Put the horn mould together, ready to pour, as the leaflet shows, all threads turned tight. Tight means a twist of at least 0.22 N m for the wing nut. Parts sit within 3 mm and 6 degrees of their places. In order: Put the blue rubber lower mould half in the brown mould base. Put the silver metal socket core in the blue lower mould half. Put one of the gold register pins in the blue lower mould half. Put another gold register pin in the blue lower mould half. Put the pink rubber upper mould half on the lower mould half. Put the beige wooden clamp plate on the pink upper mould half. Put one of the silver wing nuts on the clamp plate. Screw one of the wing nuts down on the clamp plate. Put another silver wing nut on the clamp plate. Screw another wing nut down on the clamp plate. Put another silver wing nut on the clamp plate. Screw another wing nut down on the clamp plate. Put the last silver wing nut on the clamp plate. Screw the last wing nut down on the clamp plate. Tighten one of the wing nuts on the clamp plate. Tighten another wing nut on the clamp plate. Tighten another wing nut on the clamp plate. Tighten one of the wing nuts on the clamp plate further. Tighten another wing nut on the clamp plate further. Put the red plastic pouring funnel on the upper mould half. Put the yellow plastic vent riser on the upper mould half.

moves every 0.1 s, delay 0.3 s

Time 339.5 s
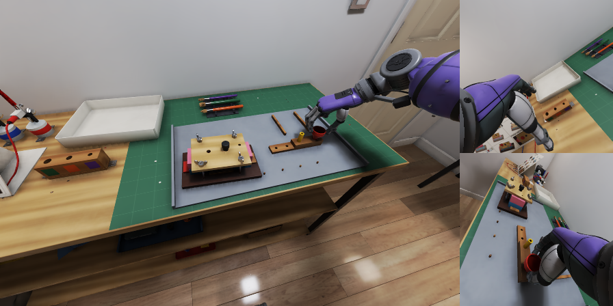C548 R573588355497600501404497528034t515521624i523571625m507570625r490540562e612530280 L391523300500600500524500403096t515512623i521394624m504394625r487393622e377518218 E486548

R500499500r500501497
R500495500
R500490500
R500487500r500501499
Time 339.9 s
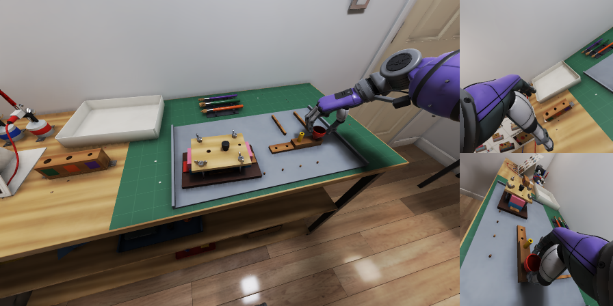C548 R573588355497600501404497528034t515521624i523571625m507570625r490541559e612530280 L391523300500600500524500403096t515512623i521394624m504394625r487393622e377518218 E486548

R500485500
R500484500
R500483500
R499478500
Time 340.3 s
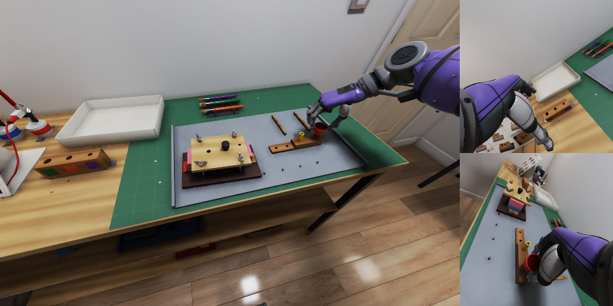C548 R573583355497600501404497528034t515521624i523571625m507570625r490542556e613529279 L391523300500600500524500403096t515512623i521394624m504394625r487393622e377518218 E486548

R498472500
R492464497e500489501
R483458495e498488500
R470465491e498490500
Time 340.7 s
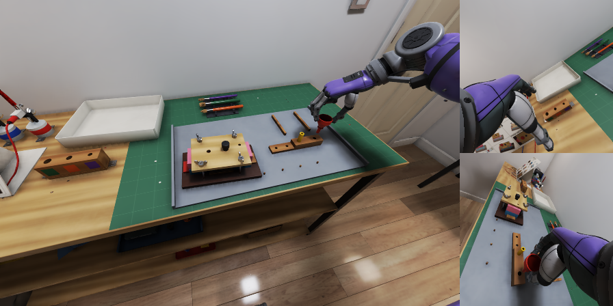C548 R573574354497600501404497528034t515521624i523571625m507570625r490543556e613528279 L391523300500600500524500403096t515512623i521394624m504394625r487393622e377518218 E486548

R460477487e498493501
R455488486e498496502
R452496485e496497505
R452500485e494497508
